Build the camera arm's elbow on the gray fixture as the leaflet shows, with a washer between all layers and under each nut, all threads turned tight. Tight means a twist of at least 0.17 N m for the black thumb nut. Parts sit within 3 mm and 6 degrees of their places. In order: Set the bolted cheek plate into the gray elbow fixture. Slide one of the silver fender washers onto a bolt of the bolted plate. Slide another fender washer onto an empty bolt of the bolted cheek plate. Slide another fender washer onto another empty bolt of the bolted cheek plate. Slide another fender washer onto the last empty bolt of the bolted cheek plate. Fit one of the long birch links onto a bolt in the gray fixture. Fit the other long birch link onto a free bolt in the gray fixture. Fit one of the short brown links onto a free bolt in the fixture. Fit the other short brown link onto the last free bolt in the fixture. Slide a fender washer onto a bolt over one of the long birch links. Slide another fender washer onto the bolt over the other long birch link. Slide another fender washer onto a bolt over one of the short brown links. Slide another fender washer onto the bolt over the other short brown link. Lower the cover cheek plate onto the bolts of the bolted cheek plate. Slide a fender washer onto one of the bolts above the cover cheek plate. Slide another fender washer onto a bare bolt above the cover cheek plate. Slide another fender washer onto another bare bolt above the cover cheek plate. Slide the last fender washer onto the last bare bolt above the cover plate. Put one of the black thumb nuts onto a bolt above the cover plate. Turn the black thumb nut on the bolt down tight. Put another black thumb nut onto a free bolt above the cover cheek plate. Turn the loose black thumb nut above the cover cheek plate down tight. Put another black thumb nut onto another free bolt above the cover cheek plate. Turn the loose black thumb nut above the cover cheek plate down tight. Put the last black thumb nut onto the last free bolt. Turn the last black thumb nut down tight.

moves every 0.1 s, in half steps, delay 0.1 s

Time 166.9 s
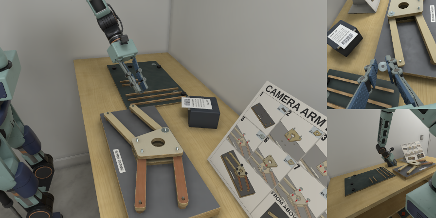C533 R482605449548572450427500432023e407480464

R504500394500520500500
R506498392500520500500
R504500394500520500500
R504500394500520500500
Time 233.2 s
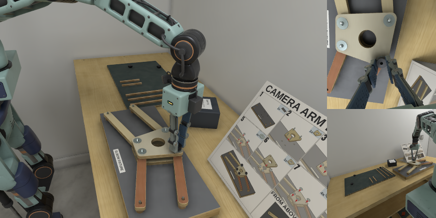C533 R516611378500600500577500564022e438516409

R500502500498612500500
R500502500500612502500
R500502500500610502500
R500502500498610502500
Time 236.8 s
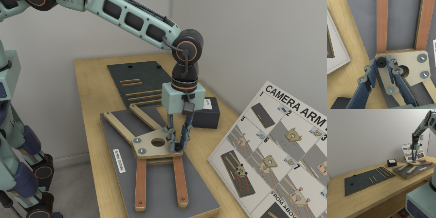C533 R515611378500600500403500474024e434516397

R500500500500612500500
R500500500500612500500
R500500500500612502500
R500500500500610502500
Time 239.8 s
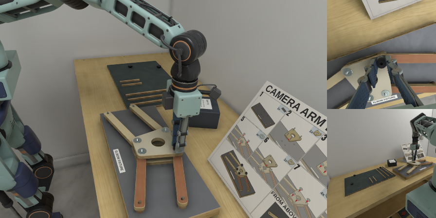C533 R516611378500600500527500404022e441519418

R500500500500504502504
hold
R500500500500502500500
hold
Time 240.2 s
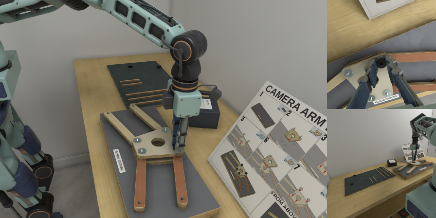C533 R516611378500600500525500403022e441519418

hold
R500500500500518500500
R500500500500530500500
R500500500500524500500
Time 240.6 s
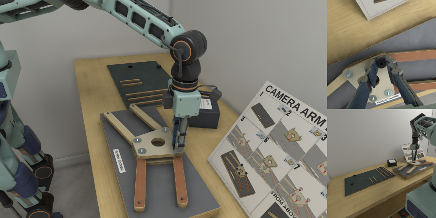C533 R516611378500600500518500402023e441519418

hold
hold
R500500500500502500510
R500500500500502500509
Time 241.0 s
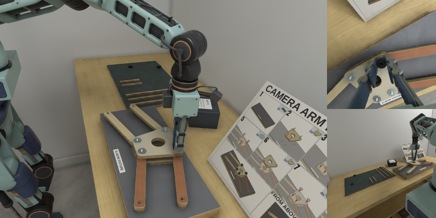C533 R516611378500600500512500401023e441519418

hold
hold
R500498500
R500480500
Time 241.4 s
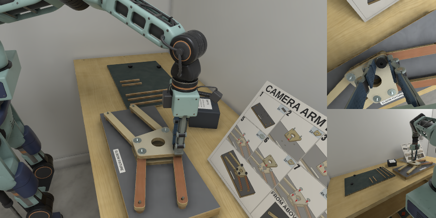C533 R516611378500600500511500401032e441519418

R498460506
R488458535500490500500
R478470571500480500500
R473484593498474500500
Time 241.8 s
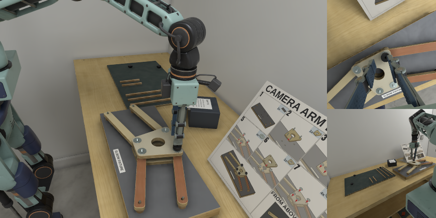C533 R514604383500600501516500401032e439514421

R470494600498472502500
R468500602500472502500
R470500602502472502500
R468498602500470500500
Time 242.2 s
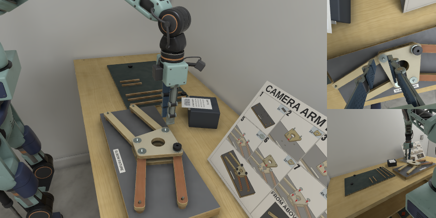C533 R507603404500600500535500407032e433501435

R468500602500470500500
R468500602500472502500
R470500600500472502500
R470500600502472500500
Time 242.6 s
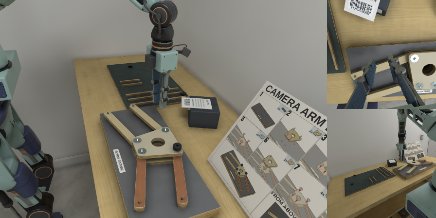C533 R501603427500600499555499417032e426493447

R468500602502470500500e470476532
R468500602500470502500e472480532
R470500600500472502500
R470500600500472500500
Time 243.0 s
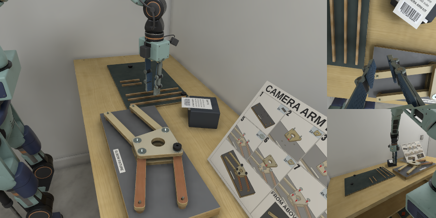C533 R494603449500600500572500431032e420488455

R468500602500470500500
R468500600502472500500
R468500600502472502500
R470500602500472502500
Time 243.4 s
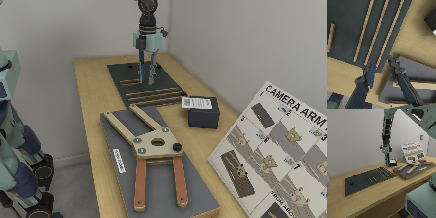C533 R487603471500600500585500448032e414485463

R470500604500472500500
R468502604500470500500
R468500600500470500500
R468500600502472500500
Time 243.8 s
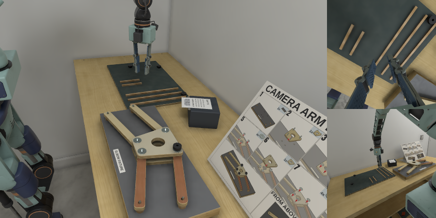C533 R480603493500600499595500468032e410486471

R470500600502472500500
R470500600500472500500
R470502602500472500500
R470502600502472500500
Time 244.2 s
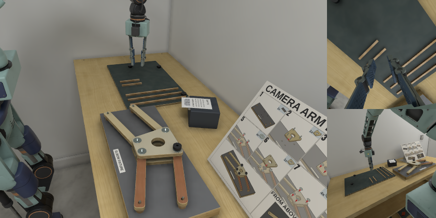C533 R473603515500600499599500489032e406489479

R468500600502472500500
R468500600502472500500
R468500602500472500500
R470500600500470500500
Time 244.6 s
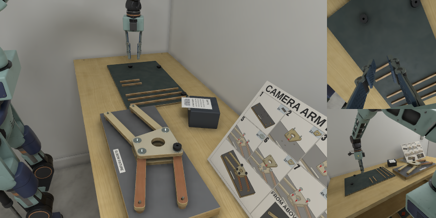C533 R466603538500600500599500511032e404495488

R470504600502470500500
R472518597502474500500
R475536587502476500500
R483564555502484500500
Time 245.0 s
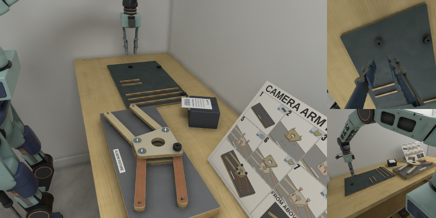C533 R460605559500600499595500531032e403507497

R493580526
R500566506
R500540500
R500518498
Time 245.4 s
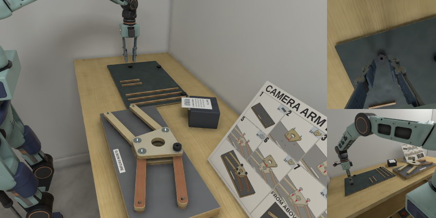C533 R458620564500600500593500536032e405519502

R502508498
hold
hold
hold
R500512500
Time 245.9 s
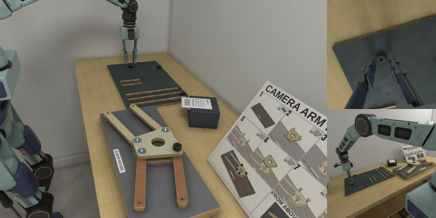C533 R459621564500600500593500536032e405520502

R498526500
R498528500
R500522500
R500512500
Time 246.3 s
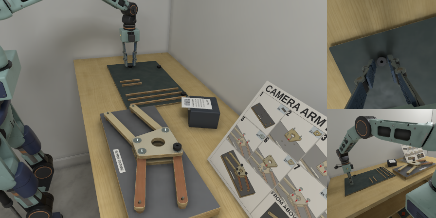C533 R458625564500600500593500536032e405522503

R500506500
hold
R500500500500498500483
hold
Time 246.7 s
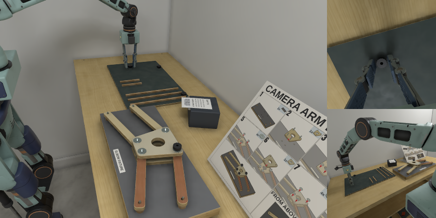C533 R458627564500600500593500536032e405523503

hold
hold
hold
hold
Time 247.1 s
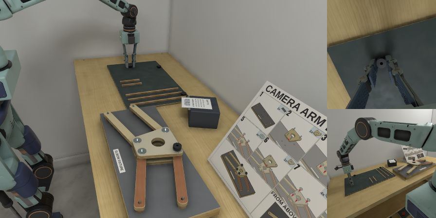C533 R458627564500600500593500537023e405523503

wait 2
R500480500
R500454500
R500422500
R502406494498498500500
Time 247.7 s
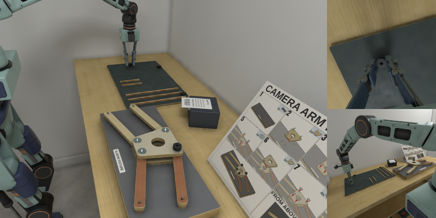C533 R458623564500600501593500537023e405520502

R506408470498490500500
R509426444500480500500
R513456421500470502500
R517482409500464502500
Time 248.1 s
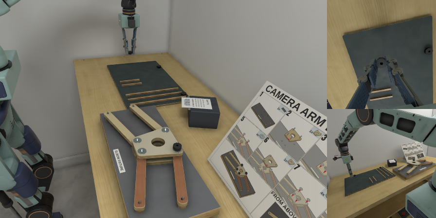C533 R459604558501600500590499543023e403506497

R518498405498462502500
R516500405498464500500e515452443
R516500403500464500500e515456441
R518500401500462500500
